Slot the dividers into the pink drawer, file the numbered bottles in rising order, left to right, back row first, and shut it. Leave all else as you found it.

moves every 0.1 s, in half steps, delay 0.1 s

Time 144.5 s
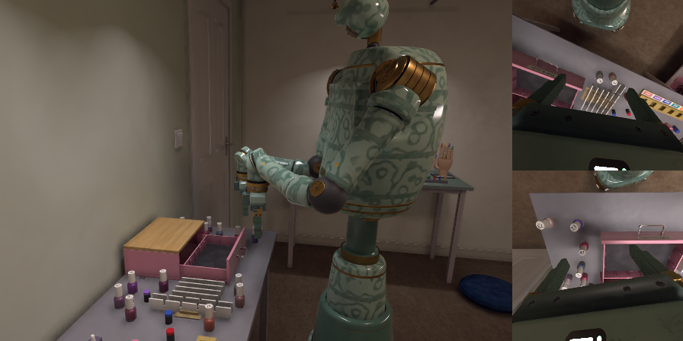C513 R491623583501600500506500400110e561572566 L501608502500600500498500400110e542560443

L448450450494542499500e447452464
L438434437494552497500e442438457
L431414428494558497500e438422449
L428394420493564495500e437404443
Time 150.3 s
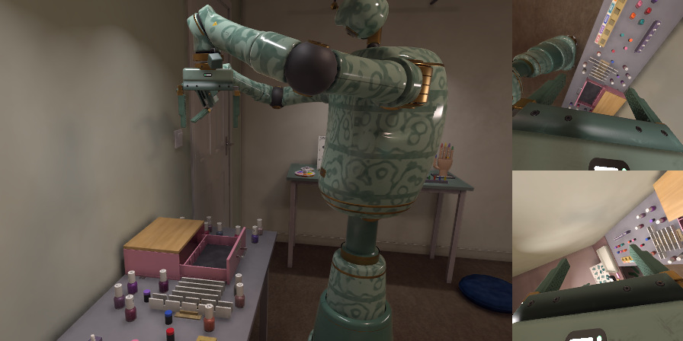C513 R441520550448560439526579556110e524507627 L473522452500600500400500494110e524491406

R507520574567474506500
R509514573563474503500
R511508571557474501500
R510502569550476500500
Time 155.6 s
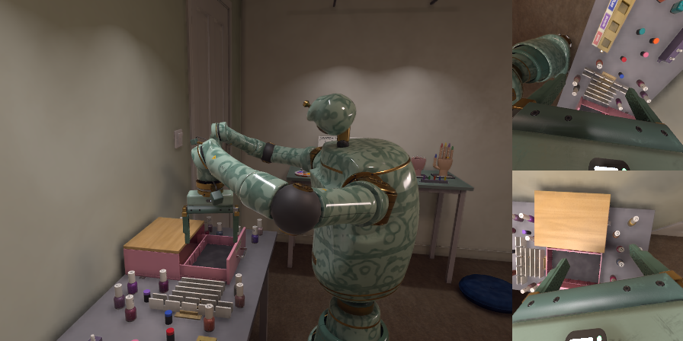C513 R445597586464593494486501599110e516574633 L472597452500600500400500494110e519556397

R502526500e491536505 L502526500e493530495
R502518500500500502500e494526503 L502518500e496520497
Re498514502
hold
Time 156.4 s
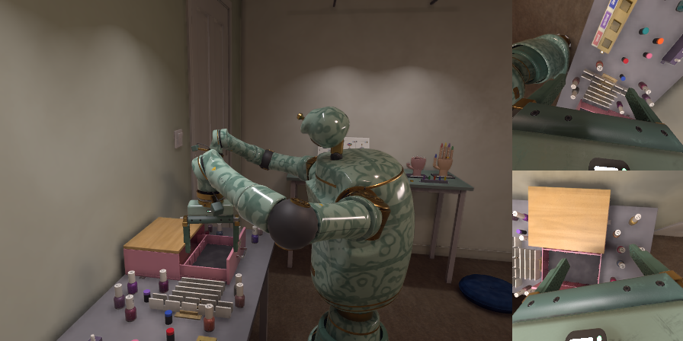C513 R445602586463593495486500599110e514580634 L473602452500600500400500494110e518560397

B501500499
B503499492
B508498482
B513497471
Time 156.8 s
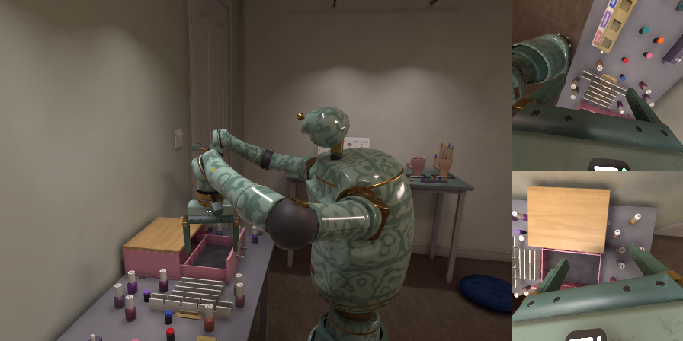C513 R446601588463593495488500599110e516580636 L471602454500600500400500496110e514560398

B517496463
B520496457
B521496455
B520496457
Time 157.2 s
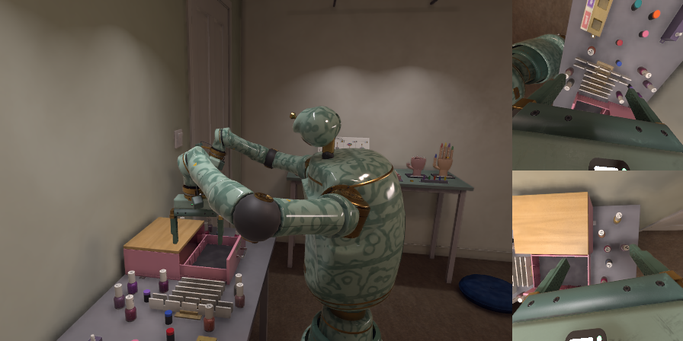C513 R447602605462593499499500600110e523580645 L458602469500600500400500507110e493560410

B517496462
B513497470
B508498481
hold
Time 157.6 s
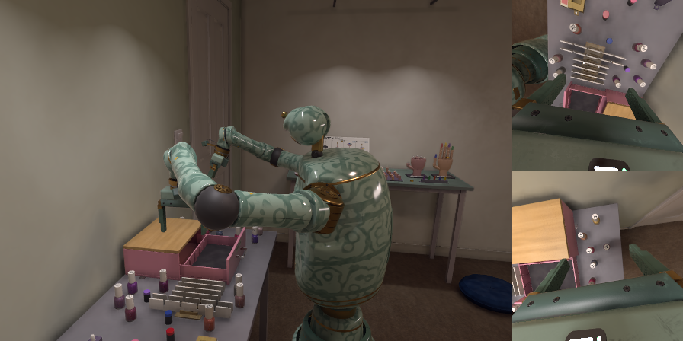C513 R450602621463593503509500600110e529580652 L447602484500600500401500517110e478560420

hold
L502498498500500500497 B500500500
L502498498500506500500
L502500500500514500492
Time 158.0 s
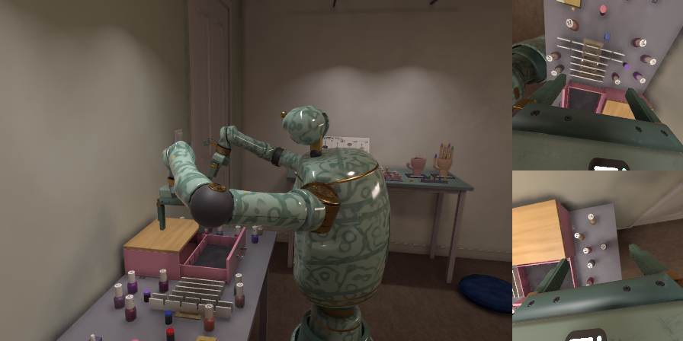C513 R451602621463593503509500600110e529580652 L447602485500600500402500518107e477560420

L503500496500522500500
L503500494500530500492
L503500494500536500500
L505500493500538500491
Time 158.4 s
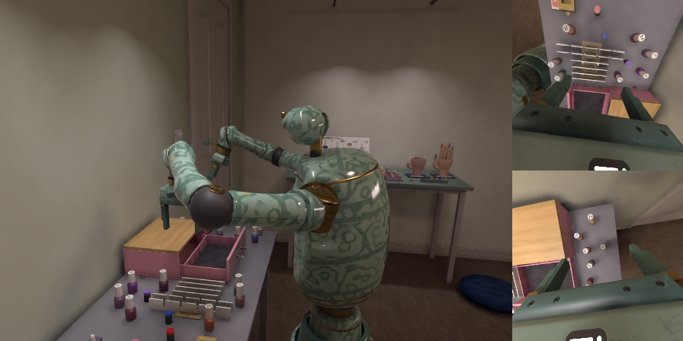C513 R451602621463593503509500600110e529580652 L447602484500600500406500535091e477562420

L505498491500540500500
L505498491500540500492
L503500492500538500500
L503500492500538500491
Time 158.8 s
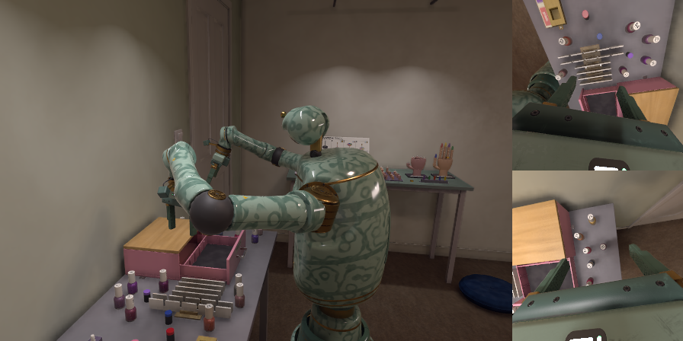C513 R451602621463593503509500600110e529580652 L448602482500600500420500561074e478565418

L505500491500540500500
L505500493500540500492
L505498493500538500500
L505498491500538500491
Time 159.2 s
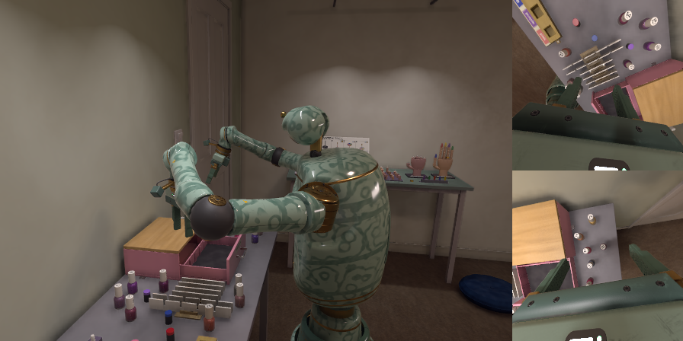C513 R451602621463593503509500600110e529580652 L448602481500600500441500581057e478567417

L503498492500538500500
L503500492500540500491
L503500492500540500500
L505500493500538500492
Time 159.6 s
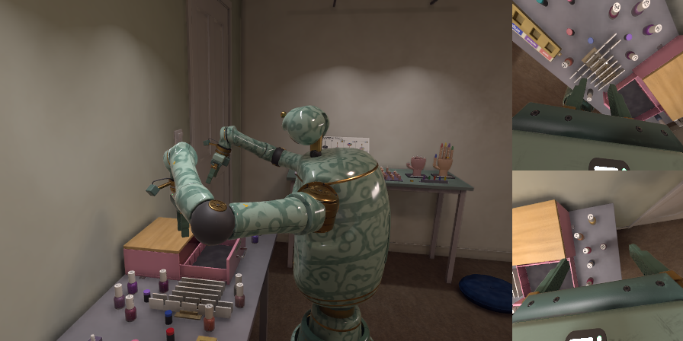C513 R451602621463593503509500600110e529580652 L449602479500600500466500594039e479569416

L505504493500538500500
L505510491500538500493e505512491
L505526491500536500500e507518489
L503542494500534500494e505534491
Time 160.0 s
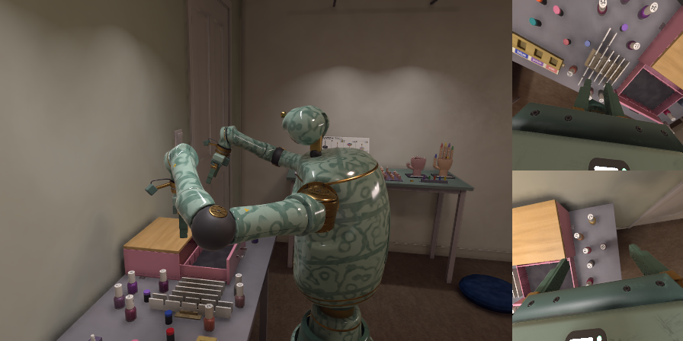C513 R451602621463593503509500600110e529580652 L450604477499600500493500600024e480572414

L503562496500530498500
L503578496500526500500
L503584496500518500500
L502580496500512500500
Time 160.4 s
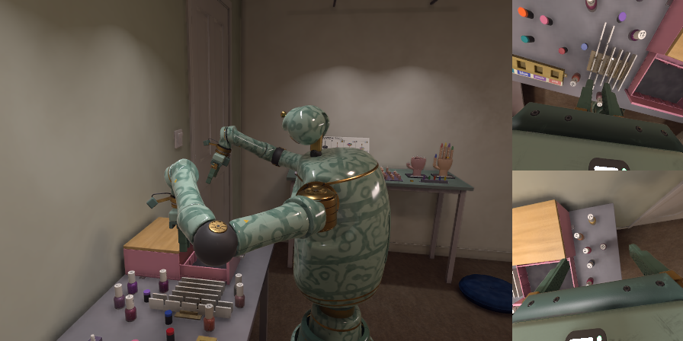C513 R451602621463593503509500600110e529580652 L450618477500600500514500599018e481584413

L502574498500508500500
L502572500500506500497
L502572500
L502566500
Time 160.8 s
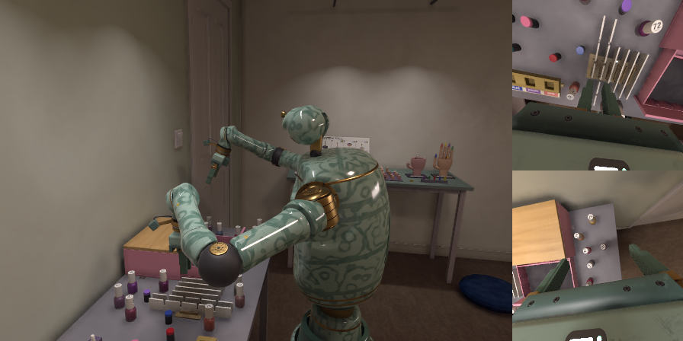C513 R451602621463593503509500600110e529580652 L450634476501600500520500598015e483594413

L502554500
L502538500
L500518500
hold
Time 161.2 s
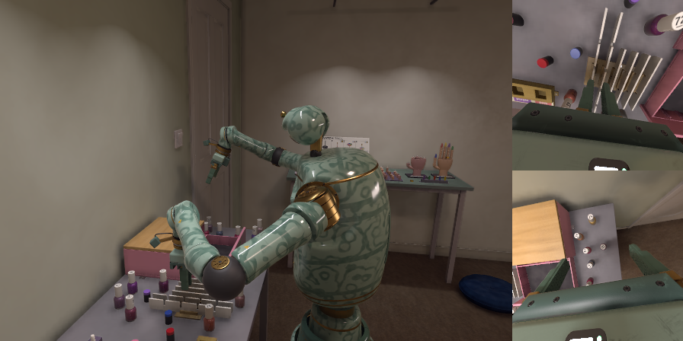C513 R451602621463593503509500600110e529580652 L450645476501600500520500598015e485599413

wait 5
L502498500
hold
hold
hold
L505514493
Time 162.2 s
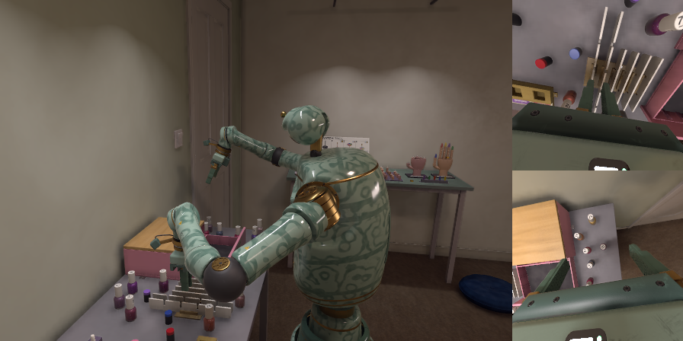C513 R451602621463593503509500600110e529580652 L450645476500600500520500598015e485599413

L510530487
L512546482500498502500
L510552485500496502500
L505546491
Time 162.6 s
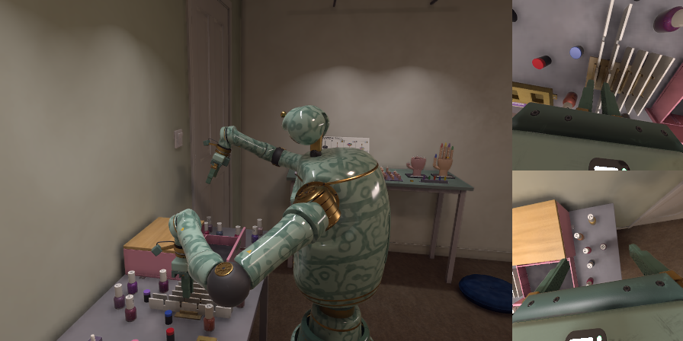C513 R451602621463593503509500600110e529580652 L452652473500600500519500598015e489603410

L502534498
L500518500
L502508500
hold
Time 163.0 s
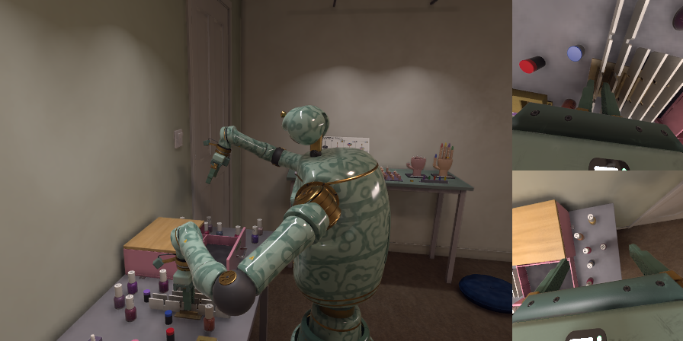C513 R451602621463593503509500600110e529580652 L452658473500600500518500598015e490605410

hold
L500498500500500500485
hold
hold
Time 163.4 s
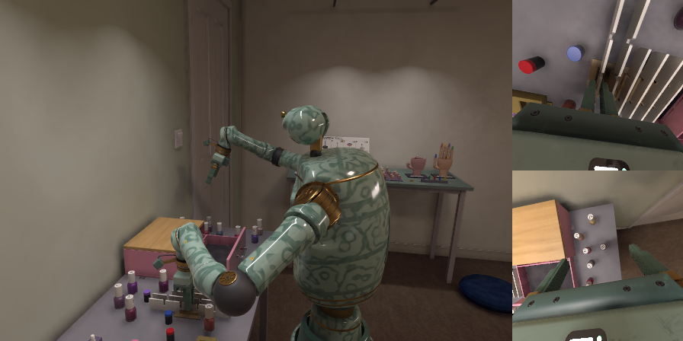C513 R451602621463593503509500600110e529580652 L452658473500600500518500598003e490606410

hold
L502496500
L502482500
L500466500
L500448500
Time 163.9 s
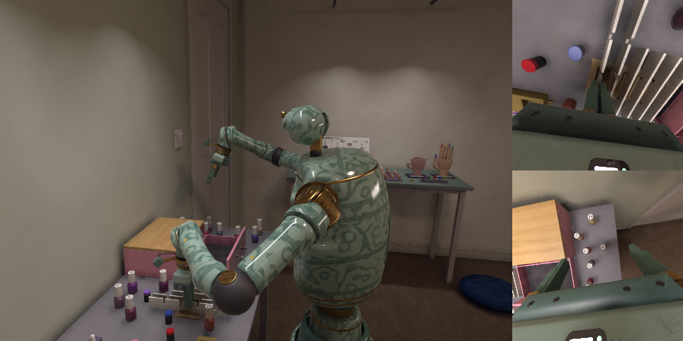C513 R451602621463593503509500600110e529580652 L452655473500600500518500598003e490604410

L500434502
L501416510500494500500
L503406522500488500500
L503410540500478498500
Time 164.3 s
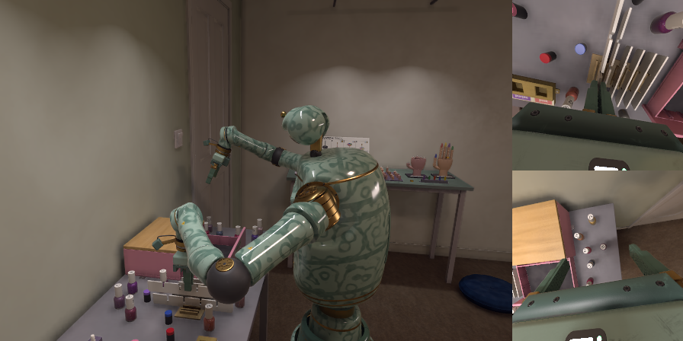C513 R451602621463593503509500600110e529580652 L453638475499600500514500599003e485595411

L505424556500470498500
L504446564500464500500
L504466566500462500500
L504484568500462500500
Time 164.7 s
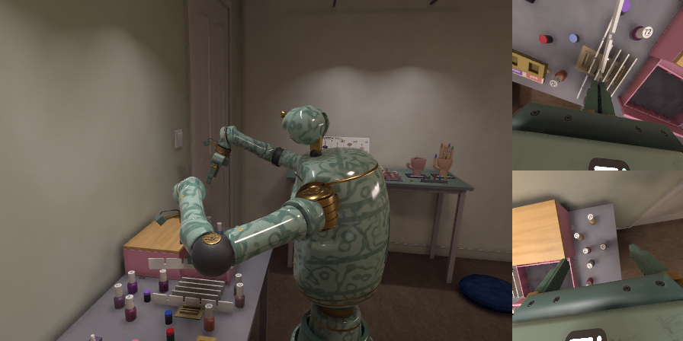C513 R451602621463593503509500600110e529580652 L453626488500600500489500599003e476586420

L504494570502462500500
L504498568502464500500e468494556
L504498568500462502500e471494558
L504498568500462502500
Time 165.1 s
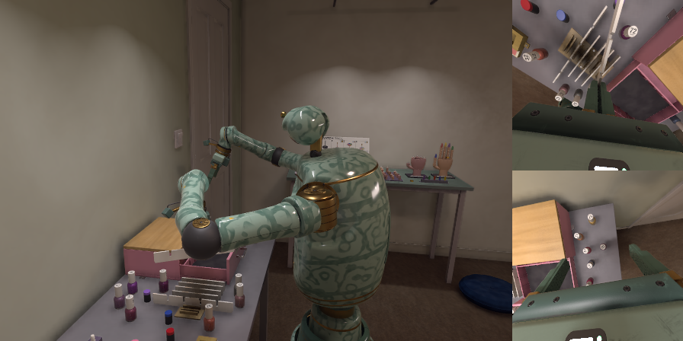C513 R451602621463593503509500600110e529580652 L454626502500600500463500593003e469583432

L504498568500462502500
L506498568502464500500
L504498568502464500500
L504498568500462500500
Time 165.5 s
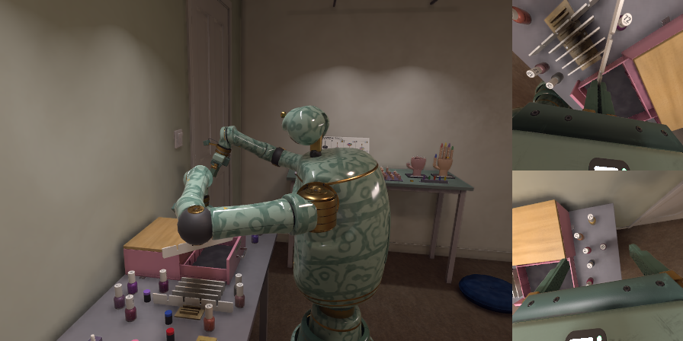C513 R451602621463593503509500600110e529580652 L455626516500600500439500580003e465580445

L504498568500462502500
L506500568502464502500
L504498566502464502500
L504500566500462500500
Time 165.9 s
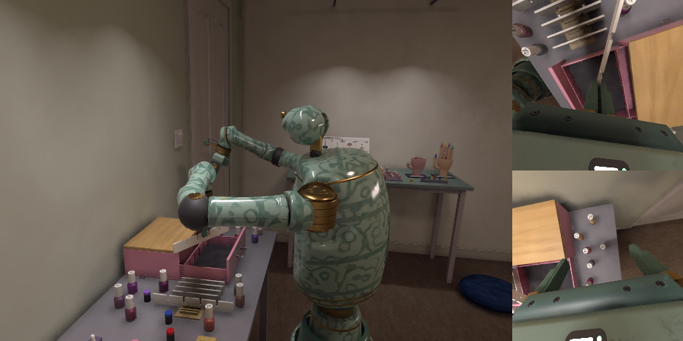C513 R451602621463593503509500600110e529580652 L456626531500600500420500560003e463576458

L504500566500464500500
L506506564502466500500
L505510560502468502500
L504520554500470502500
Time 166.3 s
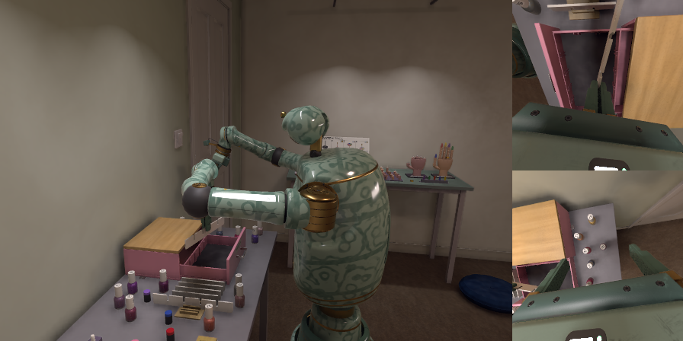C513 R451602621463593503509500600110e529580652 L457627544500600500407500538003e463574472

L504528550500472500500
L503542540502478500500
L501548528502484502500
L502546514
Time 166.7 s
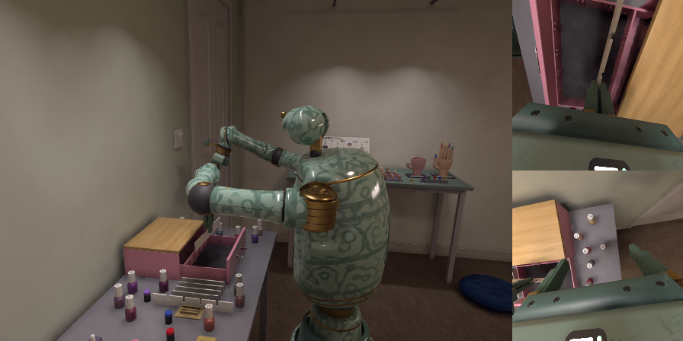C513 R451602621463593503509500600110e529580652 L458635553500600500402500521003e465578481

L502534504
L502518500500500500500
hold
hold
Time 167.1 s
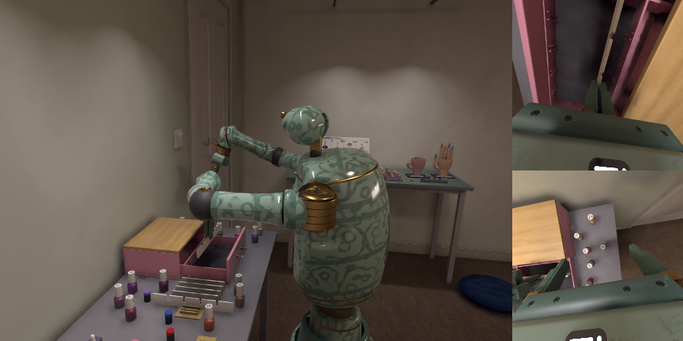C513 R451602621463593503509500600110e529580652 L458640554500600500402500520003e465581481

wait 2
L503508492502498500500
L504516483502496500500e498520480
L504520483
L503520492500498500500
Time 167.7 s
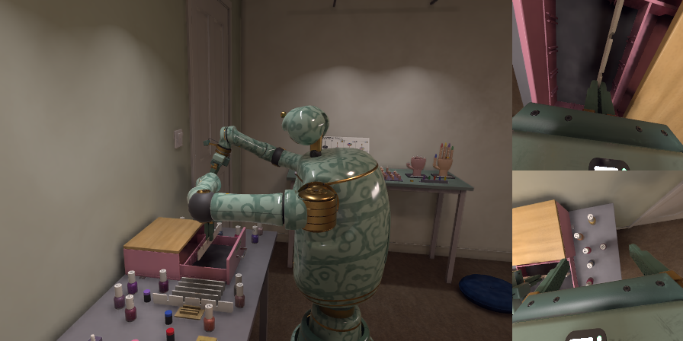C513 R451602621463593503509500600110e529580652 L458642552500600501402500519003e465584478

L502522498
L500522500
L502524500
L502528500
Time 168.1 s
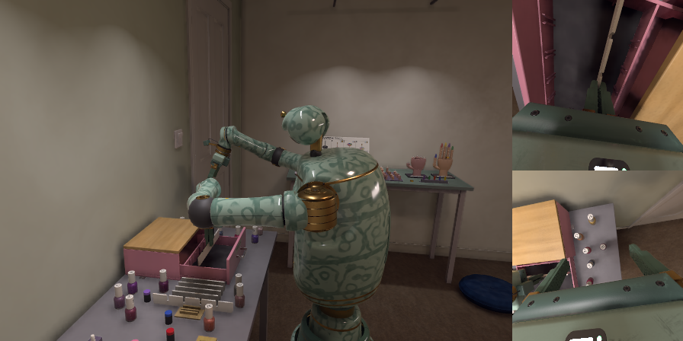C513 R451602621463593503509500600110e529580652 L458647551500600501402500518003e465587478

L502532500
L502532500
L502528500
L502522500
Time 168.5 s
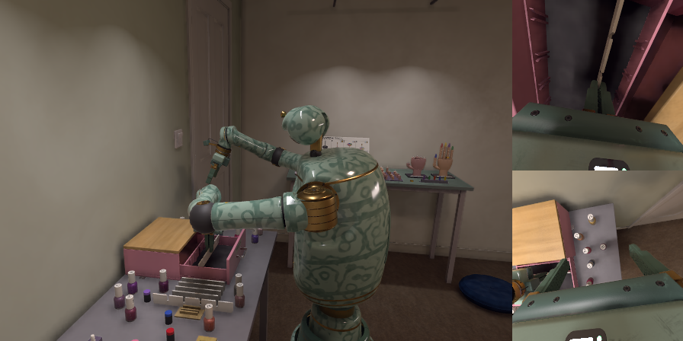C513 R451602621463593503509500600110e529580652 L458654551500600501402500518003e466591479

hold
L502502500
hold
hold
hold
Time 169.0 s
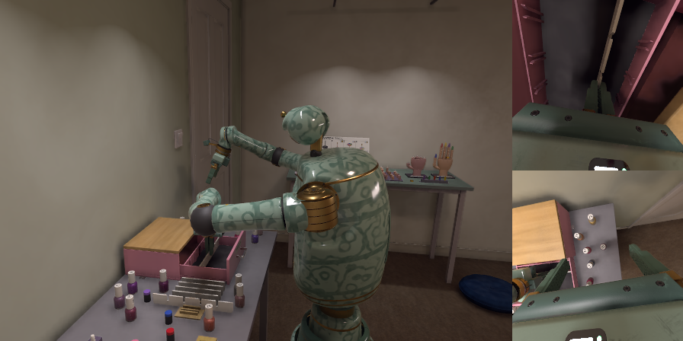C513 R451602621463593503509500600110e529580652 L458655551500600501402500518003e466592479

L502500500500500500512
hold
L502498500
L502496500
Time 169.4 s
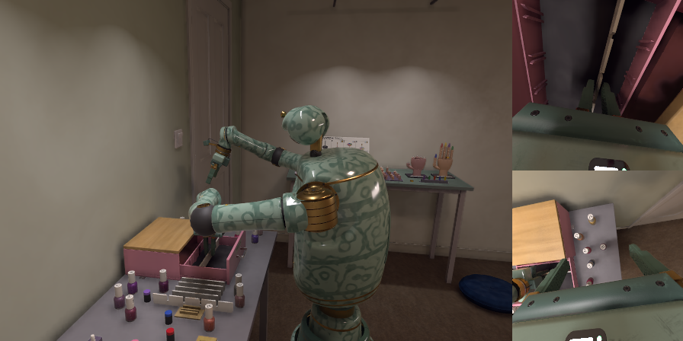C513 R451602621463593503509500600110e529580652 L458656551500600501402500518015e466592479

L500494498
L500492498
L500478500
L500462498
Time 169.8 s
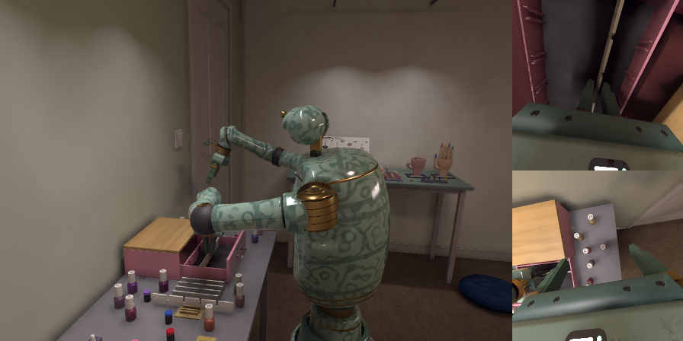C513 R451602621463593503509500600110e529580652 L458654551500600501402500518015e466591479

L501446490500506500500
L499438478500514500500
L497446462500524500500
L498462450500534498500
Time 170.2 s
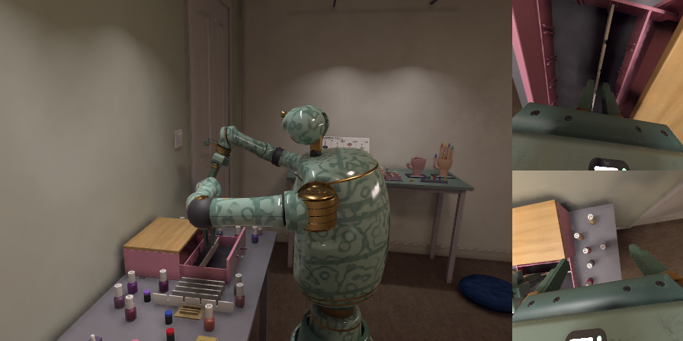C513 R451602621463593503509500600110e529580652 L458642547499600501404499527015e464584474

L495478442500538498500
L495488440500540500500
L497496440498540500500
L497498440498540500500
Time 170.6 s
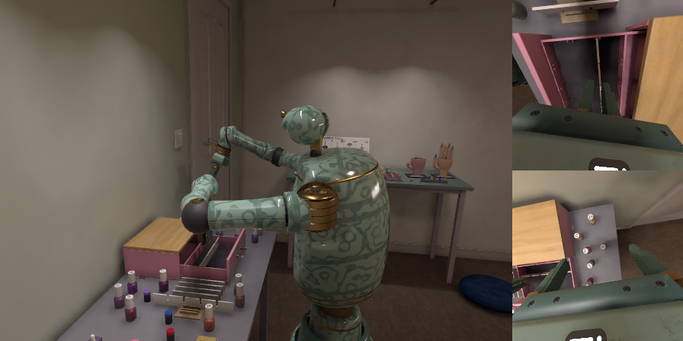C513 R451602621463593503509500600110e529580652 L457639535500600501415499553015e463584462

L497498440500540500500
L497500440500540498500
L497500438498540498500
L495500440498540500500
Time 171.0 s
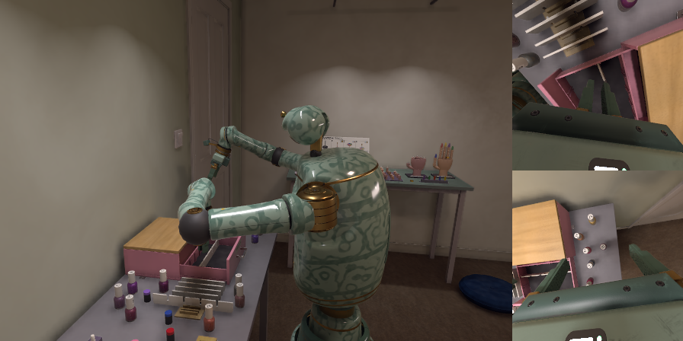C513 R451602621463593503509500600110e529580652 L455639522500600501435500576015e464586449

L497500440500538500500
L497498440500538500500
L497498440500540500500
L497500442498540500500
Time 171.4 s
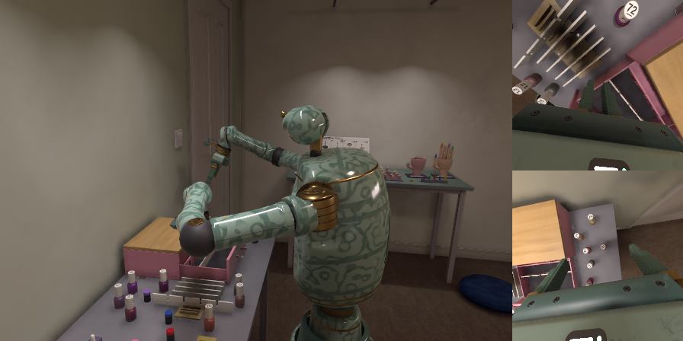C513 R451602621463593503509500600110e529580652 L454639509500600501459499591015e468588437

L497500440498538500500
L495500440500538500500e524516451
L495500440500540500500e527518453
L497502444498538500500
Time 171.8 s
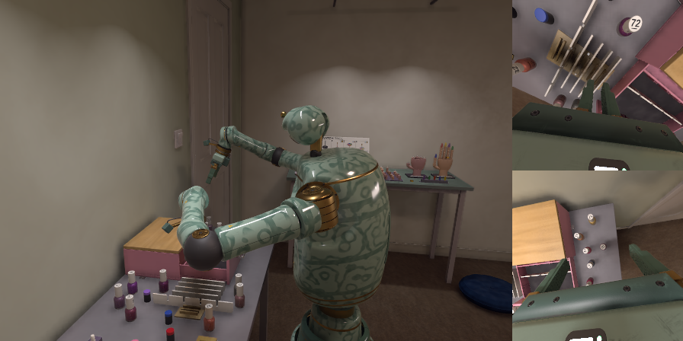C513 R451602621463593503509500600110e529580652 L453639497500600501486499599015e473591427

L498502446498536500500
L496504448500534500500
L496510452500530500500
L497514460500526500500
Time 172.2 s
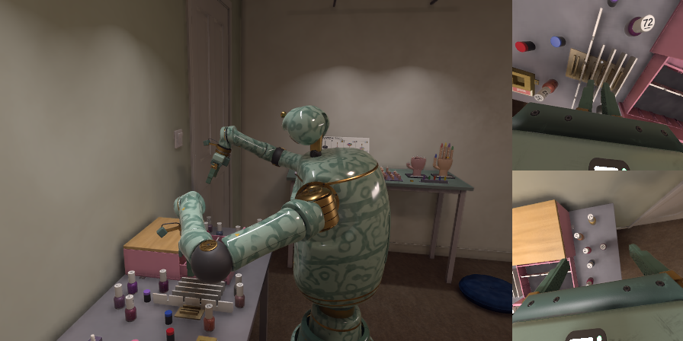C513 R451602621463593503509500600110e529580652 L452640486500600501511500599015e479593418

L499520474500518500500
L500522486500510500500
L501514494
hold
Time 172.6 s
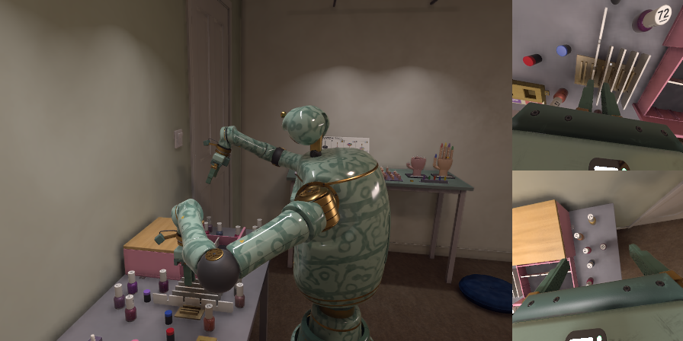C513 R451602621463593503509500600110e529580652 L452644482500600501520499598015e481596416

hold
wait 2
L503514494500498500500
L507532489
L510546485500498500500
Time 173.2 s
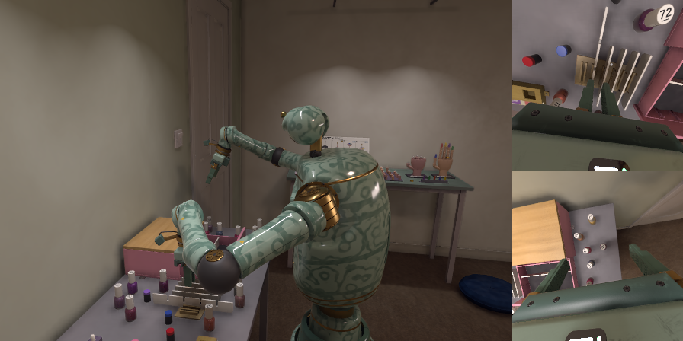C513 R451602621463593503509500600110e529580652 L452646481500600501519499598015e483598415

L509550487500498500500
L507546491
L503536496498498500500
L502520500
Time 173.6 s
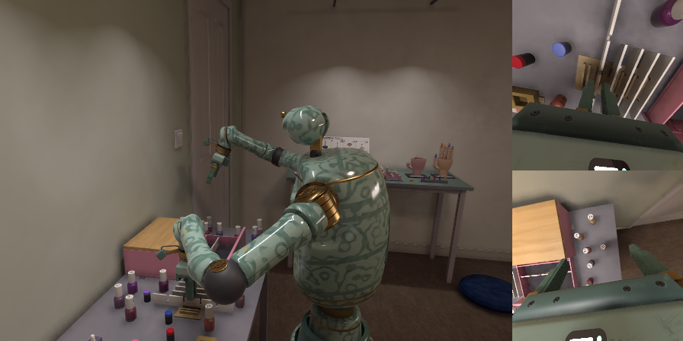C513 R451602621463593503509500600110e529580652 L453656479500600500518500598015e485602414

L500508500500500500500
L500500500
hold
L502498500500500500485
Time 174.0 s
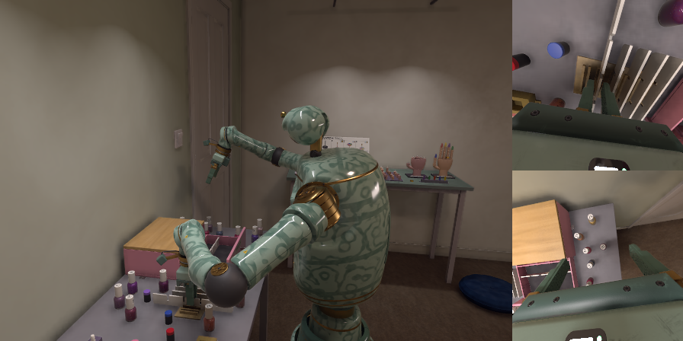C513 R451602621463593503509500600110e529580652 L453658479500600500518500598015e485603414

hold
hold
hold
L500496500
L500482500
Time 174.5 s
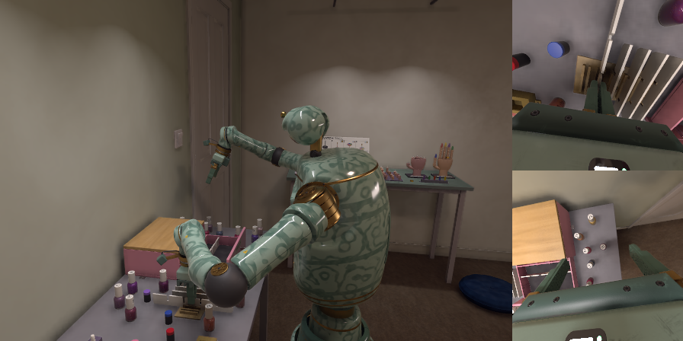C513 R451602621463593503509500600110e529580652 L453658479500600500518500598003e485603414

L500464500
L502448500
L502432502500498500500
L503416510500494500500
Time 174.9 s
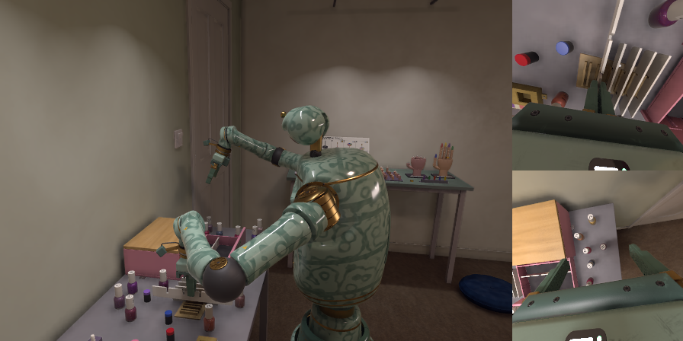C513 R451602621463593503509500600110e529580652 L453648479500600500517500598003e484597413

L504404520500488500500
L508410535500478500500
L512426549500468500500
L515450557500464500500
